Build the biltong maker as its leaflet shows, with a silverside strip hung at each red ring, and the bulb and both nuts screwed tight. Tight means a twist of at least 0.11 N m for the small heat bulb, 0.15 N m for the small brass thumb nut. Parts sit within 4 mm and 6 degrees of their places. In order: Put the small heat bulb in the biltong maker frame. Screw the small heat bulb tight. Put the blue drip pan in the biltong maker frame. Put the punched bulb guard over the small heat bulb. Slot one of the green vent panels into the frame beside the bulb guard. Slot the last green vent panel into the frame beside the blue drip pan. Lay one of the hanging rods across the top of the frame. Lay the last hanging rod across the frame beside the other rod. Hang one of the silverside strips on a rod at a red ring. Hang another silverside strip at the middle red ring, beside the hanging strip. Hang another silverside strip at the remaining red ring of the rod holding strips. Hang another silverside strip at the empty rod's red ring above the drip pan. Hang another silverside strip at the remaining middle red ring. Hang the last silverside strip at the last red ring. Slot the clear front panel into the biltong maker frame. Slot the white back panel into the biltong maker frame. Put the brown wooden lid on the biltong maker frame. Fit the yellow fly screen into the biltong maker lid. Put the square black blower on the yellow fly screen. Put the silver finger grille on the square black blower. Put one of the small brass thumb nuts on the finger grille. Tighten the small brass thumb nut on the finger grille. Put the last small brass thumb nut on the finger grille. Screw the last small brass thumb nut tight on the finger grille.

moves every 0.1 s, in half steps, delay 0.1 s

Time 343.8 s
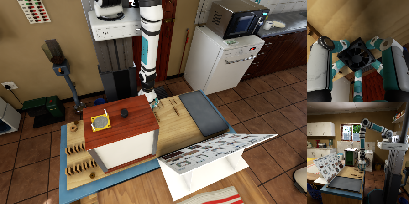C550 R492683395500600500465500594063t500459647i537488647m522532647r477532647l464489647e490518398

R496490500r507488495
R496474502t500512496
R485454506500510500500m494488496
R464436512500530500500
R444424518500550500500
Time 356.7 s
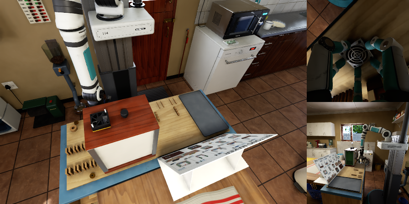C550 R433683361500600500532500405059t500463647i535489646m522530647r478530647l465489647e434521381

R500498502t500503498i497501498m497496497r503496497l504501498
R500488502i497501497m497495497r503495497l504501497
R498466502t500503499i495502498m497495498r503495498l505502498
R498438500i494502498m497495498r503495498l506502498
R500416500t500505498i492502497r504494497l507502497
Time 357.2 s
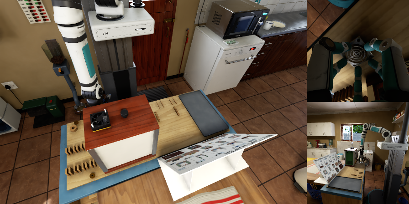C550 R433679361500600500532500405052t500465646i533490645m519527645r481527645l467490645e434518382

R502400498t500506498i491502497m497494497r504493497l508502497
R500394498t500507497i490503496m496493497r504492497l510503496
R500392496t500508497m496492497r504492497
R500392496
R500390496500498500500
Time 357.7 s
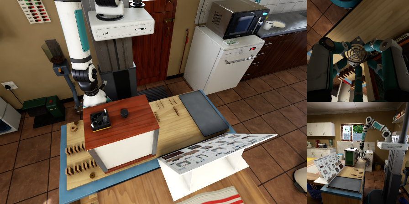C550 R434652360500600500532500405050t500464646i533490645m516526644r483527644l467490645e435496395

R500390496
R500392496
R503394494
R506396483
R512400467
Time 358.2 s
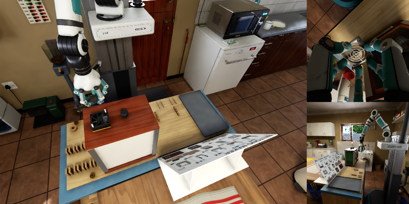C550 R434620358500600499533499406049t500464646i533490645m516526644r484526644l468490645e438475418

R518410450
R525420434
R531432423
R533442417
R538458414
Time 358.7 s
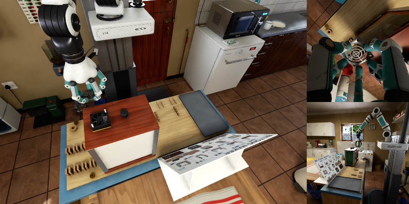C550 R441601342500600500533500406049t500464646i533490645m516526644r484526644l468490645e440474422

R542474414
R543492424500498500500
R539504438
R529508457498498500500
R519506472498498500500
